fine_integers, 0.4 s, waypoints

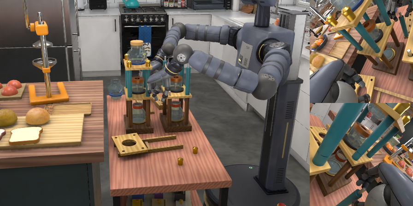R 608 -1 140, 22 12 -97, 83 49 25, 29, tips 15 25 125, 24 69 126, 6 69 125, -10 40 66, -21 40 59. L 610 320 202, 0 0 -100, -76 65 0, 7, tips 15 -31 124, 16 -62 125, 7 -43 74, -10 -40 66, -22 -39 60. Base. Camera 865 1621 699, -17 -92 -36, -98 18 0
60790,-92,13957,14809,25962,3278,2909,1483,2525,12468,2361,6926,12553,595,6941,12515,-973,4003,6585,-2102,3958,5913,60977,31965,20242,-13218,28480,-17,671,1540,-3088,12423,1594,-6187,12549,652,-4330,7389,-1004,-4005,6578,-2151,-3867,5991,0,0,0

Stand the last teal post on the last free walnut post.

60825,-48,8755,14941,25791,3293,1349,1491,3319,12471,2364,5931,12560,594,6119,12521,-979,3994,6580,-2076,3961,5922,60978,31928,20259,-13218,28481,-16,691,1551,-3114,12421,1579,-6105,12546,568,-4341,7385,-1007,-4013,6584,-2128,-3861,5994,2,0,1
